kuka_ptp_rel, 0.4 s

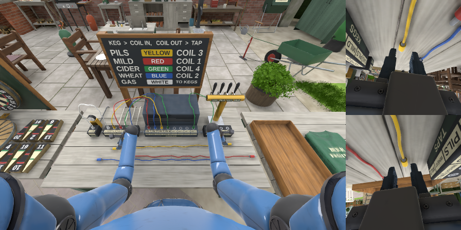R joints 4 15 75 -37 -86 -95, 531 -377 60, 3 -60 -80, 100 5 0, 29. L joints 5 12 79 -37 -90 -92, 500 383 59, -3 60 -80, -100 -5 0, 29. Torso joints 796. Base. Head 0 50. Camera 107 0 877, 64 0 -77, 0 -100 0

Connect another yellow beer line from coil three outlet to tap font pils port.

R: PTP_REL {A1 4.68, A2 1.51, A3 -5.37, A4 0.00, A5 6.20, A6 -1.21}
L: PTP_REL {A1 4.14, A2 0.82, A3 -4.38, A4 -0.50, A5 5.59, A6 -1.57}
